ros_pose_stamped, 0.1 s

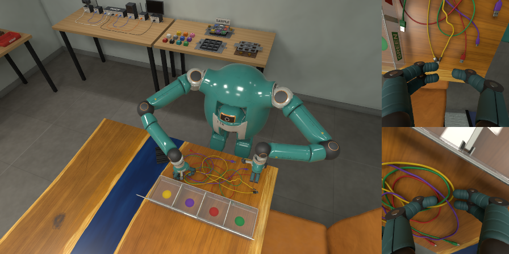R 419 -160 765, -10 17 -98, 49 -85 -20, 27, tips 0 -23 130, 12 21 130, -12 22 131. L 346 208 875, 1 0 -100, -100 -6 -1, 22, tips 0 20 130, 12 -19 131, -12 -19 130. Base. Camera 1056 181 2017, -60 -28 -75, -37 93 -4
right_pose: {position: {x: 0.4194, y: -0.1597, z: 0.7652}, orientation: {x: -0.960, y: -0.260, z: 0.029, w: 0.096}}
right_gripper: {position: 0.0275}
right_thumb: {thumb_x: 0.0000, thumb_y: -0.0231, thumb_z: 0.1299}
right_index: {index_x: 0.0115, index_y: 0.0206, index_z: 0.1302}
right_middle: {middle_x: -0.0115, middle_y: 0.0224, middle_z: 0.1307}
left_pose: {position: {x: 0.3458, y: 0.2076, z: 0.8748}, orientation: {x: -0.728, y: 0.685, z: -0.004, w: 0.002}}
left_gripper: {position: 0.0218}
left_thumb: {thumb_x: 0.0000, thumb_y: 0.0199, thumb_z: 0.1297}
left_index: {index_x: 0.0115, index_y: -0.0194, index_z: 0.1309}
left_middle: {middle_x: -0.0115, middle_y: -0.0186, middle_z: 0.1305}
base: {forward: 0.0000, left: 0.0000, turn_left: 0.000}

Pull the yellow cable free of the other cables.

right_pose: {position: {x: 0.4193, y: -0.1674, z: 0.7652}, orientation: {x: -0.960, y: -0.260, z: 0.029, w: 0.096}}
right_gripper: {position: 0.0285}
right_thumb: {thumb_x: 0.0000, thumb_y: -0.0232, thumb_z: 0.1299}
right_index: {index_x: 0.0115, index_y: 0.0213, index_z: 0.1307}
right_middle: {middle_x: -0.0115, middle_y: 0.0220, middle_z: 0.1305}
left_thumb: {thumb_x: 0.0000, thumb_y: 0.0198, thumb_z: 0.1298}
left_index: {index_x: 0.0115, index_y: -0.0193, index_z: 0.1309}
left_middle: {middle_x: -0.0115, middle_y: -0.0182, middle_z: 0.1304}
base: {forward: 0.0000, left: 0.0001, turn_left: 0.000}
